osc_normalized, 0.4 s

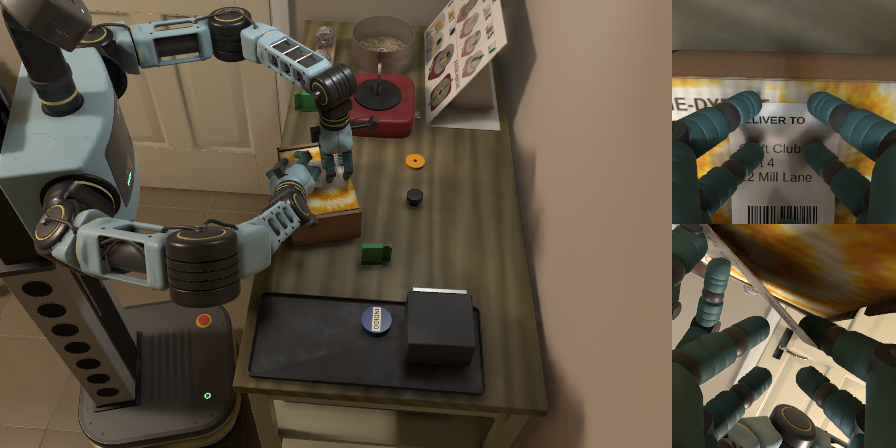R 438 19 127, 17 90 -39, -89 -3 -46, 16, tips 18 -16 131, 19 16 131, -19 16 131, -19 -16 131. L 525 23 100, 2 0 -100, 3 -100 0, 26, tips 18 21 131, 19 -21 131, -19 -21 131, -19 21 131. Base. Camera 361 -872 1040, 11 62 -78, 98 -18 0

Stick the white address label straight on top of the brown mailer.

[-0.006, 0.001, -0.003, -0.003, 0.014, 0.000, 0.61, 0.000, 0.000, 0.000, 0.000, 0.000, 0.000, 0.000, 0.000, 0.000, 0.000, 0.000, 0.000, 0.000, 0.000, 0.000, 0.000, 0.000, 0.000, 0.47, 0.000, 0.007, 0.000, 0.000, -0.006, 0.001, 0.000, 0.000, 0.000, 0.000, 0.000, 0.000, 0.000, 0.000, 0.000]
